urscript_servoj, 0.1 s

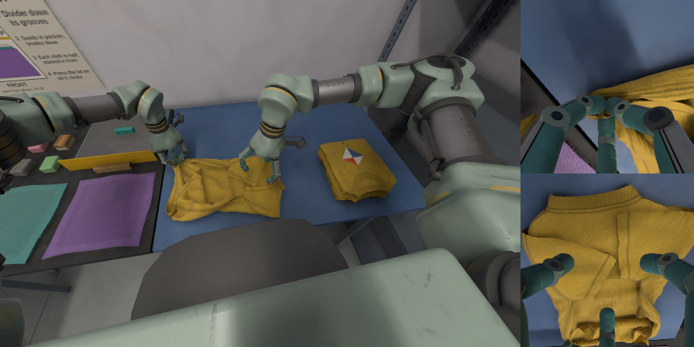R joints 92 34 -98 115 -116 87 94, 438 -87 85, 0 17 -99, -79 61 10, 73, tips 0 -45 147, 39 22 147, -38 22 147. L joints 93 28 -112 78 -107 83 -67, 578 187 26, 0 0 -100, -3 -100 0, 2, tips 0 7 147, 9 -5 148, -9 -6 146. Torso joints 326. Base. Head -12 54. Camera 98 -15 550, 57 -12 -82, -20 -98 0
servoj([1.6007, 0.5903, -1.7131, 2.0084, -2.0266, 1.5164, 1.6352]) # right
rq_move(124) # right
set_thumb([0.000, -0.045, 0.147]) # right
set_index([0.039, 0.022, 0.147]) # right
set_middle([-0.038, 0.022, 0.147]) # right
servoj([1.6200, 0.4891, -1.9548, 1.3627, -1.8689, 1.4519, -1.1764]) # left
rq_move(251) # left
set_thumb([0.000, 0.007, 0.147]) # left
set_index([0.009, -0.005, 0.148]) # left
set_middle([-0.009, -0.006, 0.146]) # left
set_torso([0.326])
set_base([0.000, 0.000, 0.0000])
set_head([-0.2020, 0.9502])

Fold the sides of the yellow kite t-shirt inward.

servoj([1.5599, 0.6412, -1.7365, 2.0047, -2.0440, 1.4624, 1.5423]) # right
rq_move(123) # right
set_middle([-0.039, 0.022, 0.147]) # right
rq_move(193) # left
set_thumb([0.000, -0.020, 0.128]) # left
set_index([-0.025, 0.014, 0.118]) # left
set_middle([0.023, 0.013, 0.119]) # left
set_base([0.000, 0.000, 0.0003])
set_head([-0.2039, 0.9500])
